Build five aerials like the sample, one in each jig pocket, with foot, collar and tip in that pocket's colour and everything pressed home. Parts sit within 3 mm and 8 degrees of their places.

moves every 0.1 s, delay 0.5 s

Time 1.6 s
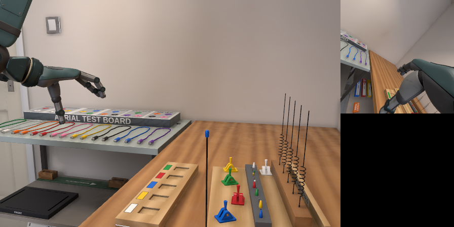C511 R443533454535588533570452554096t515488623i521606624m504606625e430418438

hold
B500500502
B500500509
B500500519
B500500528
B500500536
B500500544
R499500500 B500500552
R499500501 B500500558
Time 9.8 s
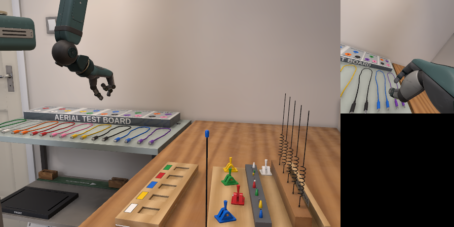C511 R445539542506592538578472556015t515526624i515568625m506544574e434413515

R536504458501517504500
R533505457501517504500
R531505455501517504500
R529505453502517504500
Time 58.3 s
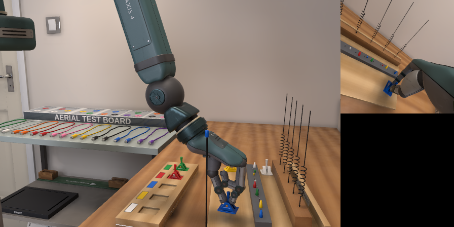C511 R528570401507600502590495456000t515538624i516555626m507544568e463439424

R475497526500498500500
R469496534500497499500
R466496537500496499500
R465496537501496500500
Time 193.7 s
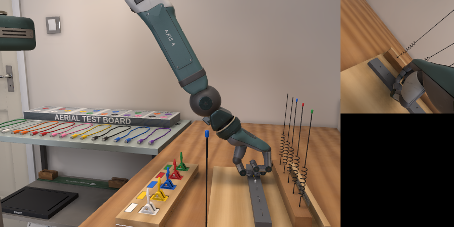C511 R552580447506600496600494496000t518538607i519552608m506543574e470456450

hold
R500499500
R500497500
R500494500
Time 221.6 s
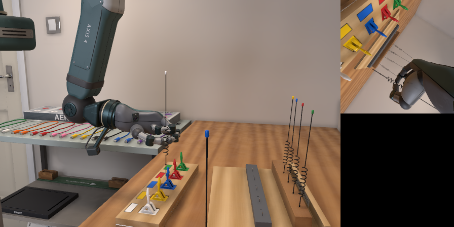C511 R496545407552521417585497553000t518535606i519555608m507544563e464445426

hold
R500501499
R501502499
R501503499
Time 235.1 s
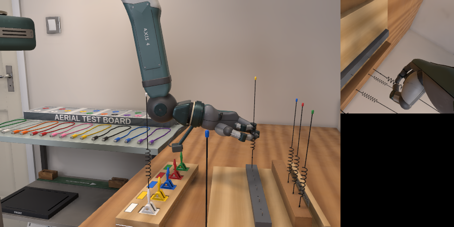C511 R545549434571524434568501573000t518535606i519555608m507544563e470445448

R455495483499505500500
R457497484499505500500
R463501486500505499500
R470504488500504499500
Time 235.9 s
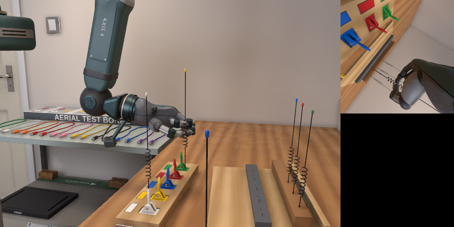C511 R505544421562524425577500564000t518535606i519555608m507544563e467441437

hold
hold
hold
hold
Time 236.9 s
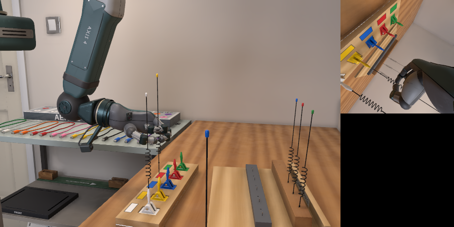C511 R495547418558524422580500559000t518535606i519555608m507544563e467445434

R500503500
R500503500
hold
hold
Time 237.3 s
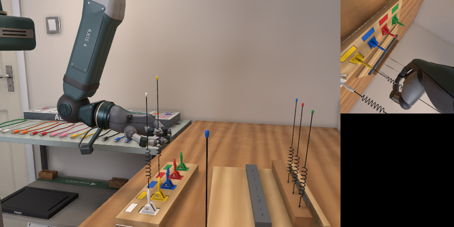C511 R495548417558524422580500559000t518535606i519555608m507544563e467446433

hold
R500501500
hold
R500502500
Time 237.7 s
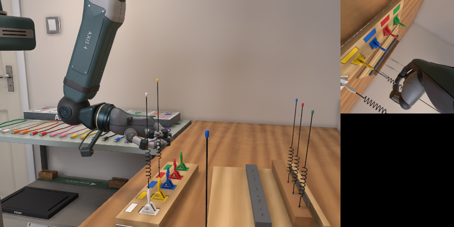C511 R495549417558524422581500559000t518535606i519555608m507544563e467447433

R500503500
R500503500
hold
R500500500
R500498500
R500498501
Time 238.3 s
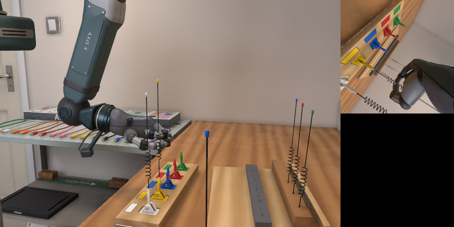C511 R495550417558524422581500559000t518535606i519555608m507544563e467448433

R499499502
R499501502
R500502501
R500503500
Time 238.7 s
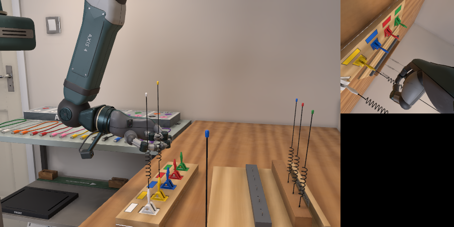C511 R495550417558524422581500559000t517535606i519555608m507544563e467448433

R500504500
R500505500
R500505500
R500504500
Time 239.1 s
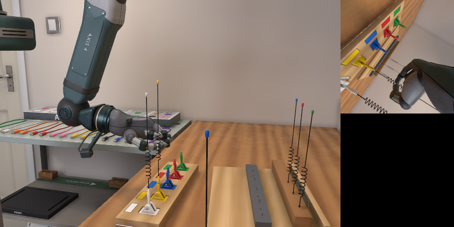C511 R495550418558524422580500560000t517535606i519555608m507544563e467449434

R500502500
hold
hold
R500499500
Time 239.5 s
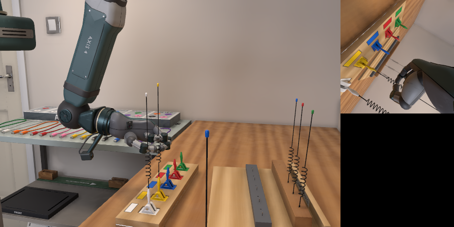C511 R495552418558524422580500560000t517535606i519555608m507544563e467451434

R500497500
R500496500
R500497500
R500499501
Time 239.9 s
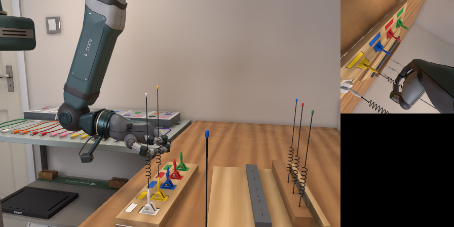C511 R495553418558524422580500560000t517535606i519555608m507544563e467451434

hold
hold
R500500501500500500500
R500501501
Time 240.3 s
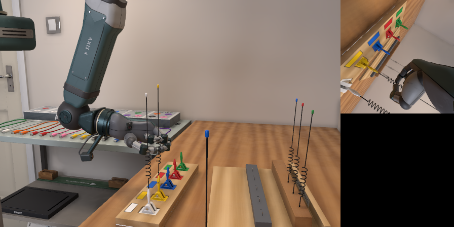C511 R495552418558524422580500560000t517535606i519555608m507544563e467450434

R500502501
R500503500
R500503500
hold
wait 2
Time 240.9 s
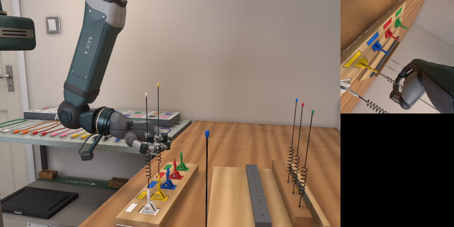C511 R495552418558524422580500560000t517535606i519555608m507544563e467450434

R500500500
R500499500
R500498500
R500497500
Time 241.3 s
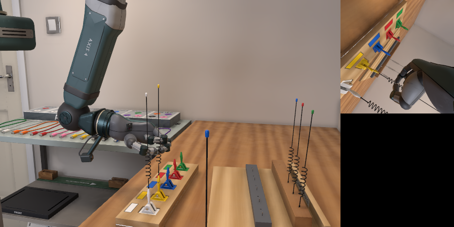C511 R495553418558524422580500560000t517535606i519555608m507544563e467451434

hold
R500500499
R500500499
R500500499
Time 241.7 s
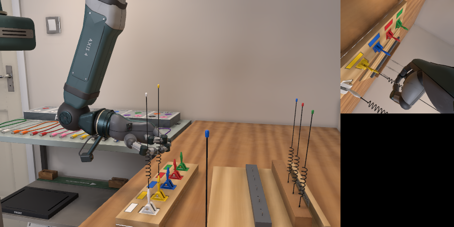C511 R495552418558524422580500560000t517535606i519555608m507544563e467451434

R500501500
R500503500
R500504500
R500503500
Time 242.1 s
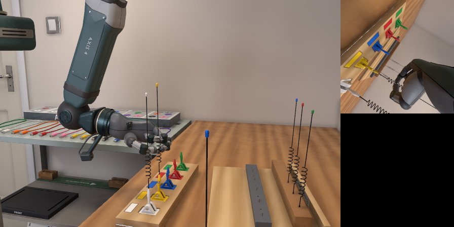C511 R495552418558524422580500560000t518535606i519555608m507544563e467450434

R500502500
hold
R500501500
hold
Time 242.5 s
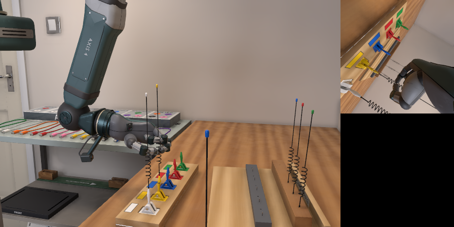C511 R495553418558524422580500560000t517535606i519555608m507544563e467451434

Rt501504498i501494496m500501500
R500500500t501505498i501493496
R500499500
R500498500t501506497
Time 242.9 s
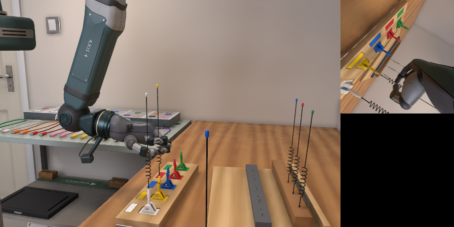C511 R495553418558524422580500560000t517535606i519555608m507544563e467452434

R500497500
hold
R500499501
R499500502
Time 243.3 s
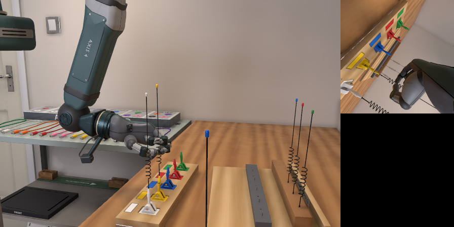C511 R495553418558524422580500560000t518535606i519555608m507545563e467451434

hold
R500502501
R500503501
R500503500
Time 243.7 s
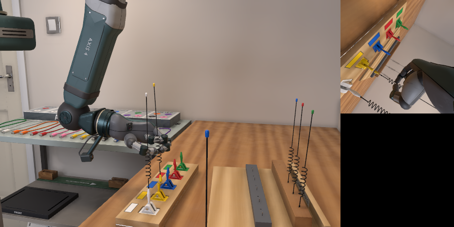C511 R495552418558524422580500560000t518535606i519555608m507545563e467451434

R500503500
hold
hold
hold
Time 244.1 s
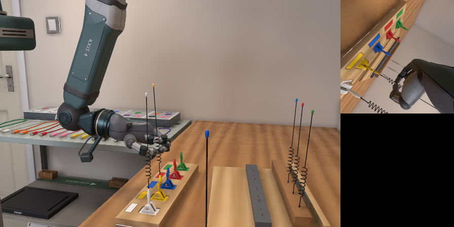C511 R494553419558524422580500560000t518535606i519555608m507545563e467452434

R500499500500500501500
R501497499501500502500
R501496499
R501496499502500502500
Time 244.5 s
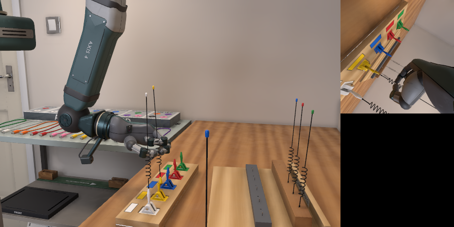C511 R494554419558524422580500560000t518535606i519555608m507545563e467452434

R500498500502500502500
R499499500502500502500
hold
R499500499501500501500
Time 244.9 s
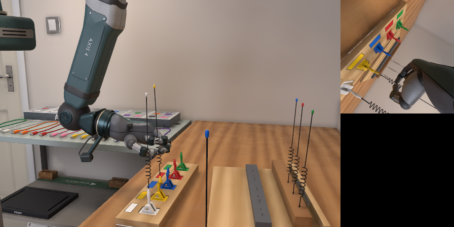C511 R495553418558526422580501560000t518535606i519555608m507545563e467450434

R499500500501500501500
hold
hold
hold
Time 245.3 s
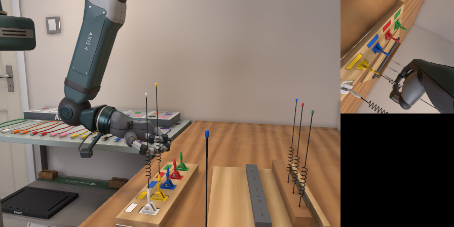C511 R495552418557529423580501559000t518535606i519555608m507545563e467448434

R500502499t500507497i502492495
R500503499t500508496i502491494
R500503500t501509496i502490494
R500503500
hold
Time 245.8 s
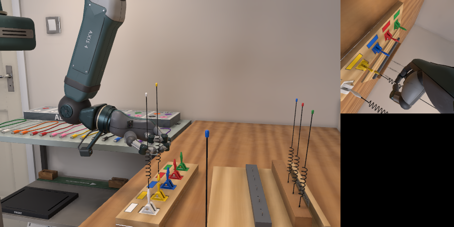C511 R494552418556530423581502559000t518535606i519555608m507545563e467447434

hold
R500499500
R500497500
R500496500500500500500
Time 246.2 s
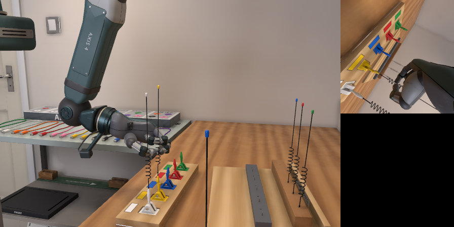C511 R494554418556530423581502559000t518535606i519554608m507545563e467448434

R500497500
R500498499
hold
R501500499
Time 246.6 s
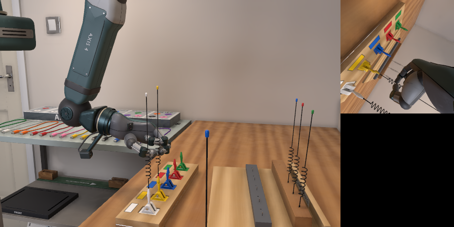C511 R494553418556530423581502559000t518535606i519554608m507545563e467448434

R501500498
R500501499
R500503500500500500500
R500504500
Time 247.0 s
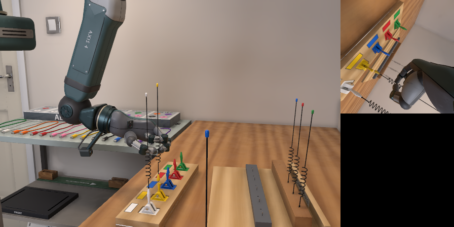C511 R494552418556530423581502559000t518535606i519554608m507545563e467447434

R500503500
hold
hold
R500501500
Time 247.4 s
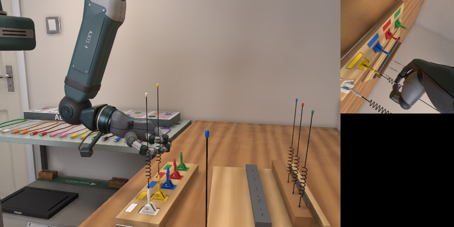C511 R495553418556530423581502559000t518535606i519554608m507545563e467447433

R500503500
R500503500
R500503500
hold
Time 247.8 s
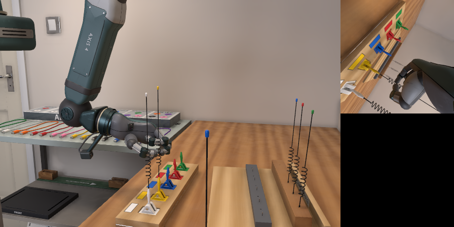C511 R495554418556530423581502559000t518535606i519554608m507545563e467448433

hold
R500501500t501512494i502488493
R500501499t502517491i504484489
R501503499t502518490i503483488
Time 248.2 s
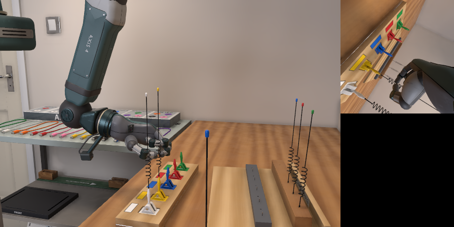C511 R495555418556530423581502559000t518535606i519554608m507545563e467449433

R501505499
R500506499i504482487
R499507500
R499508500
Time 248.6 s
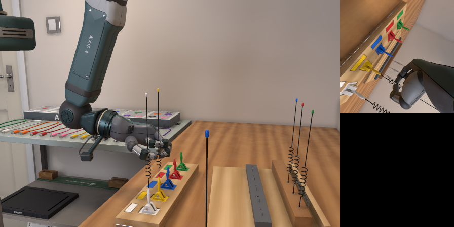C511 R495555418556530423581502559000t517535606i519554609m507545563e467450433

R500508500
hold
hold
R500503499
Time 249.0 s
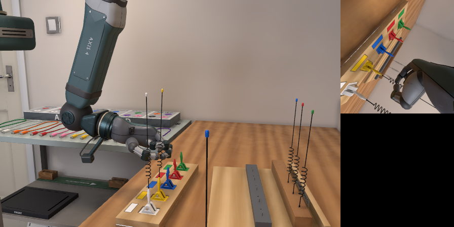C511 R495556417556530423581501559000t516536606i519554609m507545563e467451433

R500501499
hold
R500502500500500500500
R500502500
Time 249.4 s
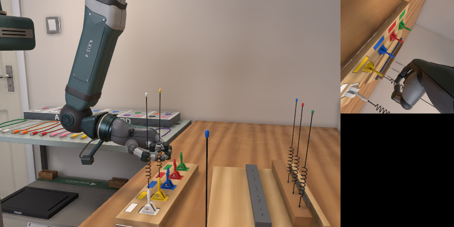C511 R495557417556530423581501559000t514536606i519554609m507545563e467452433

hold
hold
Rt503509496i502490495
Rt501500500i500499500
Rt500498500i500502500
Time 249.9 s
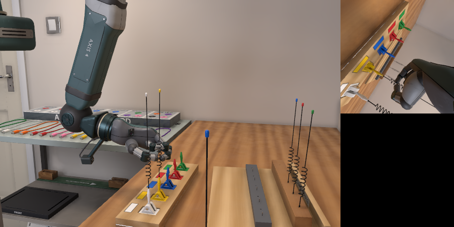C511 R495557417556530423581501559000t515536606i519554609m507545563e467451433

Rt500496500i499504499
Rt499490500i498513499m500499503
Rt501490499i498514499m500498507
Rt501494500i498510499m500498507
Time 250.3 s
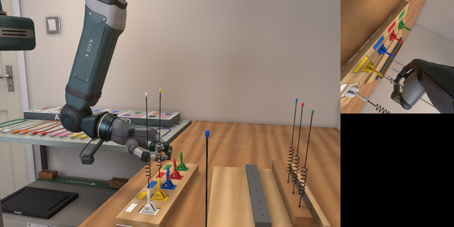C511 R495557417556530423581501559000t515535606i520555609m507545563e467451433

Rt502498501i499503500m500500506
Rm499500505
hold
R497499504500499500500m500500502
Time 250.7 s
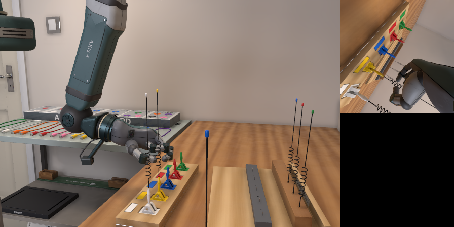C511 R495557417555530423581501559014t515526606i518566608m507544566e467452433

R491498512500498500500
R491492519500496500500
R497482523499494500500
R514481522499494499500
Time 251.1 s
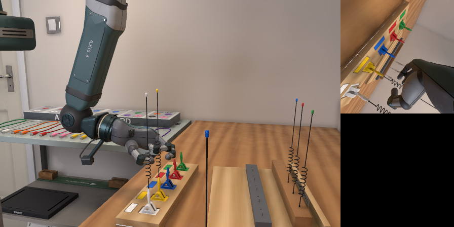C511 R495557417555530423581501559017t517524607i517569608m506543573e467452433

R535488516499494499500
R550495512499495499500
R554500510499496499500
R554503509499496499500
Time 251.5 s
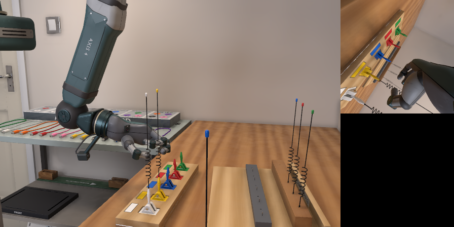C511 R493553425560530426577502563017t517524607i517569608m506543574e468449438

R555505508500497499500
R555507508500497499500
R554509507499497499500
R553512505
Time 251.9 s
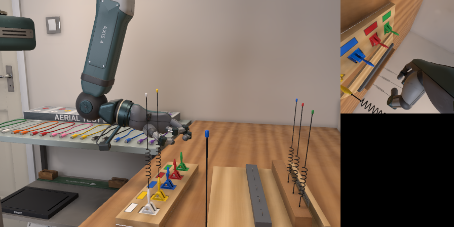C511 R512550430566528430572501569017t517524607i517569608m506543574e469443444

R552515503500498500500
R552517501500499500500
R550517498500499499500
R542513494500500499500
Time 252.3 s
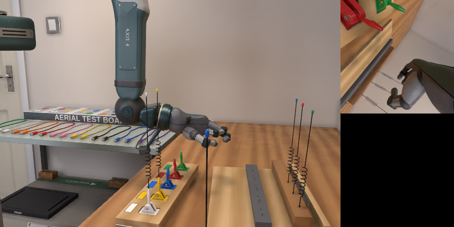C511 R536553433570525433569501572017t517524607i517569608m506543574e470447448

R530507489500501500500
R517502490
R506501495500501500500
hold
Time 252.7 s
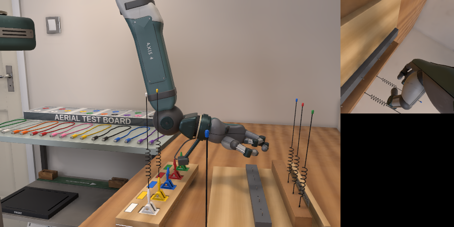C511 R559560432571524433568501573017t517524607i517569608m506543574e470461449

hold
hold
R502500498t501505500i501494500
R504500496
